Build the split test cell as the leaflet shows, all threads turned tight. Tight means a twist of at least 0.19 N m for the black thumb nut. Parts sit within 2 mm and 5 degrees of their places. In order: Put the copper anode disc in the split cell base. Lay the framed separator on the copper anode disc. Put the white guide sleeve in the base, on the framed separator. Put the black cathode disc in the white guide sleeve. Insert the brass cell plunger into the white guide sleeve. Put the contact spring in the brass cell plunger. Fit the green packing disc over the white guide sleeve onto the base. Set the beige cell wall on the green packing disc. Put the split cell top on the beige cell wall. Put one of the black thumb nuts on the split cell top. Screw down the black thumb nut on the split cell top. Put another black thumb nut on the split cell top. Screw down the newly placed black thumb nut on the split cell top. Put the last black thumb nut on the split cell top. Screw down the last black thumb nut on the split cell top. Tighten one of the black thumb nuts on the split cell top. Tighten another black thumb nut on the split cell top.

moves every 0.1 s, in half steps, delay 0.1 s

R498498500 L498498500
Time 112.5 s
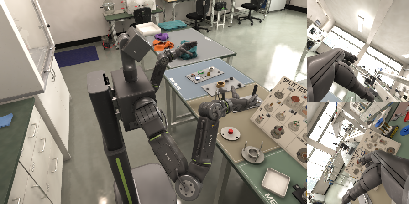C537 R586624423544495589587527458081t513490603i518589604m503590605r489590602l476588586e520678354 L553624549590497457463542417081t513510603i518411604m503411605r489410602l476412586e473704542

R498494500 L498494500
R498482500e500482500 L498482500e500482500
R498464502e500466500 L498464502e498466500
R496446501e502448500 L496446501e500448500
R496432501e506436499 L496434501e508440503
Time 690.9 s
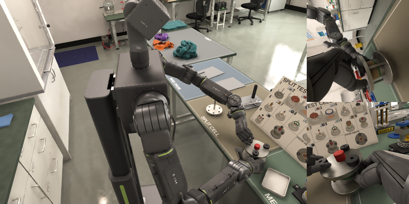C537 R602702397519559578597499476000t513536602i515540604m505538553r491536547l481535542e509665327 L603689414564557448563500578020t513483604i513437605m505463560r492467552l482467547e536640498

Rt501519490i503486493 Lr500499503l501500503
Lm500500501
Lr500499501
hold
hold
L494500501500496500500
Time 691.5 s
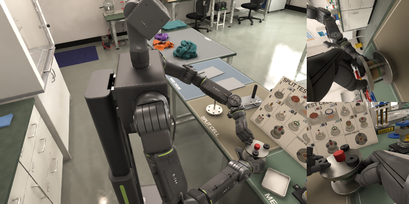C537 R602702397520559578597499476000t514537603i515540604m505538553r491536547l481535542e509665327 L603689414564557448563500578020t513483604i513438605m505463562r492466555l482467550e536640498

L490500500500492500500
L488500500500482500500
L488498498502470500500
L490498496502462500500
L489496490500458500500
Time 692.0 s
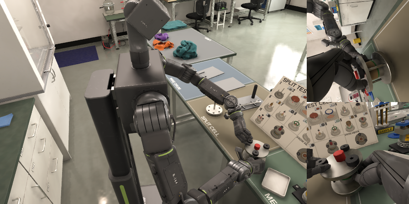C537 R602702397520559578597499476000t514537603i515540604m505538553r491536547l481535542e508665327 L601690414570558459551499586020t513483604i513438605m505463562r492466555l482467550e535638502

L489496482498464500500
L490494488496470499500
L494496499496474499500
L498498510500472500500
L500502510502470500500
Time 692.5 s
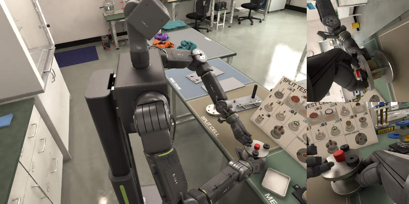C537 R602702397520559578597499476000t514536603i515540604m505538553r491536547l481535542e508665327 L601689413578557474530501595022t513485605i513438605m505463562r492466555l482467550e549616498

L501500506504472501500t500498500e523468471
L499502504502480500500
L498500502t500495500i500505500
hold
Lt500495500i500505500
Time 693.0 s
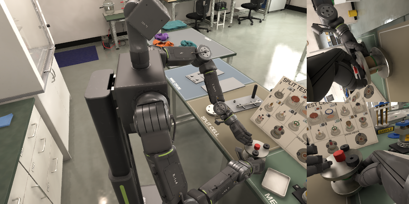C537 R602702397520559578597499476000t514537603i515540604m505538553r491536547l481535542e508665327 L601690414581557486517500599015t513480605i513441605m505463562r492466555l482467550e552612495

Lt500496500i500505500
Lt500496500i500506500
Rt500519490i503487494 Lt501492498i501509498
Lt502475491i504525490m500500498r500500498l500500498
Lt505462480i507537478m500500497
L498498500500510500500t506460477i508539475r500500497l500500498
L497496495498528500500t506458476i508540475m500500497l500500498
L495494491498542500500i508539475r500500498
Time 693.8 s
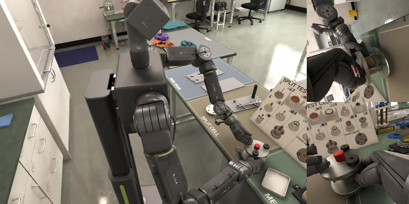C537 R602702397519559578597499476000t514537603i515540604m505538553r491536547l481535542e509665326 L601690414580557483520500598009t513476604i513446605m505463559r492466553l482467548e551614496

L498498502502542500500m500500497r500500498l500500498e403650551
L502502512504536499500t505456475i508536477r500500498
L502504514504532499500
L501500508500538498500m500500498r499500498l500499498
L499500504498548500500i509540474m500500498r499500498
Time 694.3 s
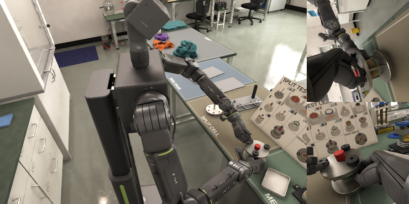C537 R601702397520559578597499476000t514536603i514540604m505538553r491536547l481535542e508665327 L602689414573558464545499589009t515475604i512445605m505463556r492466550l482467546e536637502

Rt500520489i503486493 L498500502498546500500t503461477m500500498r500499498
Lt502463479i510543473m500499498l500499499
hold
hold
L497498493r499499499l500500499
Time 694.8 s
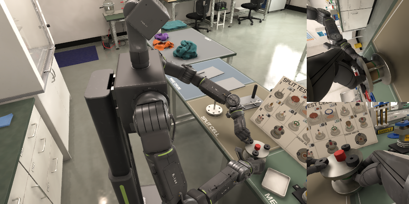C537 R602702396520559578597499476000t514536603i515540604m505538553r491536547l481535542e508665326 L601690415564558449563499577008t515473603i512444605m505462553r492465548l482465543e535640499

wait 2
Lt501473487i507533484
Lt500491498i502510498
Lt500501500i500499500
Li500498500
Lt500500499i500497500
Rt499521488 Lt500500499i500497500
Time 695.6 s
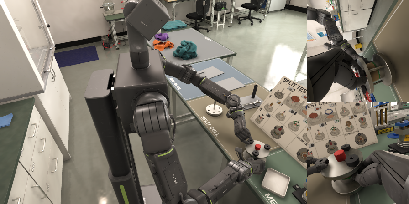C537 R602702396520559578597499476000t514536602i515540604m505538553r491536547l481535542e508665327 L601689415563558448564500577013t515477604i512442605m505462553r491465547l481465543e535640499

Lt499506500i500494500m500500502r500500501l500500501
Lt498507501i500497500m500500505r500501504l501501504
Lt498507501r500501503l500501503
Lt498502501m500500505r500501505l501501505
Lm500500504
